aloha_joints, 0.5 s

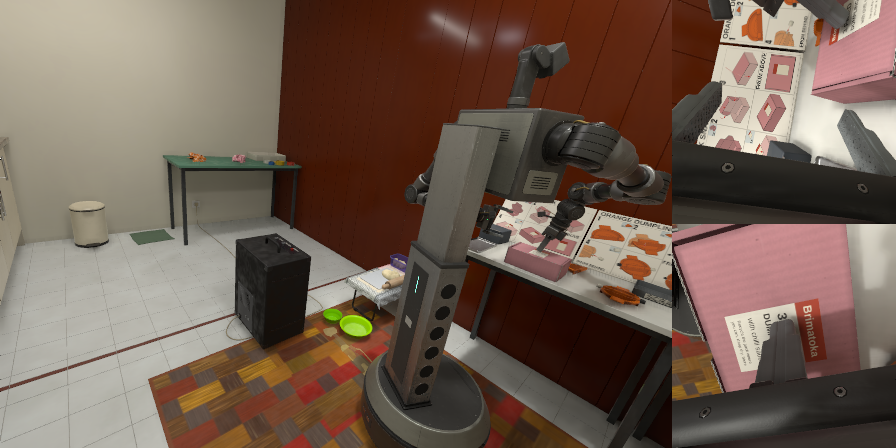R joints 76 -1 -104 78 -61 -3 53, 462 59 95, -10 24 -97, 91 42 1, 0. L joints -8 37 -78 133 69 -13 -87, 347 177 171, 96 -21 -21, -23 -10 -97, 110. Torso joints 851. Base. Camera -814 -879 514, 29 90 -31, 96 -26 12
[-0.131, 0.653, -1.366, 2.323, 1.210, -0.234, -1.512, 1.00, 1.325, -0.010, -1.813, 1.370, -1.072, -0.047, 0.927, 0.00, 0.851, 0.000, 0.000, 0.000]

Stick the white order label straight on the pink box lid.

[-0.132, 0.665, -1.365, 2.326, 1.212, -0.230, -1.503, 1.00, 1.307, -0.001, -1.816, 1.387, -1.065, -0.066, 0.930, 0.00, 0.851, 0.000, 0.000, 0.000]
